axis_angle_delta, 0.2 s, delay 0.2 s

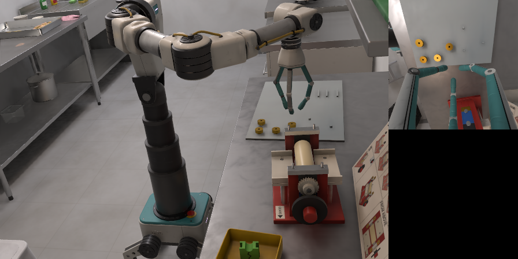R 545 -194 116, -1 -1 -100, 79 -61 0, 34, tips 0 -24 200, 20 12 199, -20 12 199. Base. Camera 590 -1459 727, -26 85 -46, 97 22 -13

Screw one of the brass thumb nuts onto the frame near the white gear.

position: -0.9 6.2 -6.1; rotation: 0.02 -0.02 1.00 15.4; gripper: 3.4; thumb: 0.0 0.0 0.0; index: -0.1 0.0 0.0; middle: 0.0 0.0 0.0
base: 0.0 0.0 0.0
